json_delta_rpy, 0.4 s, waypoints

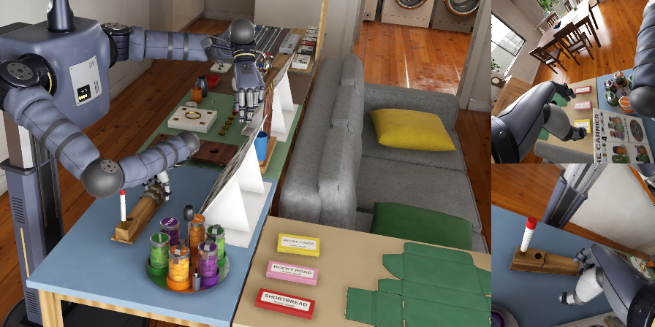R 324 29 119, 0 -1 -100, -96 28 0, 49, tips 15 3 124, 15 91 125, 7 43 75, -10 41 66, -21 39 60. L 562 75 414, 0 0 -100, -58 82 0, 66, tips 15 -6 124, 24 -87 125, 6 -88 125, -10 -40 66, -21 -39 60. Base. Camera 1057 -1274 1034, -29 83 -48, 93 36 7

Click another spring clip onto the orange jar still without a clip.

{"right": {"position": {"x": -72.1, "y": 82.4, "z": -52.3}, "rotation": {"roll": 0.2, "pitch": 0.1, "yaw": 23.6}, "thumb": {"thumb_x": -0.1, "thumb_y": -0.3, "thumb_z": -0.1}, "index": {"index_x": 0.0, "index_y": 0.1, "index_z": 0.0}, "middle": {"middle_x": 0.0, "middle_y": 0.0, "middle_z": -0.7}, "ring": {"ring_x": 0.0, "ring_y": -0.1, "ring_z": -0.8}, "little": {"little_x": 0.3, "little_y": 0.1, "little_z": -0.6}}, "left": {"position": {"x": -0.3, "y": 0.0, "z": -0.2}, "thumb": {"thumb_x": 0.1, "thumb_y": -0.1, "thumb_z": 0.0}, "index": {"index_x": 0.0, "index_y": -0.1, "index_z": 0.0}, "ring": {"ring_x": -0.1, "ring_y": 0.4, "ring_z": -0.6}, "little": {"little_x": 0.3, "little_y": 0.0, "little_z": 0.2}}}
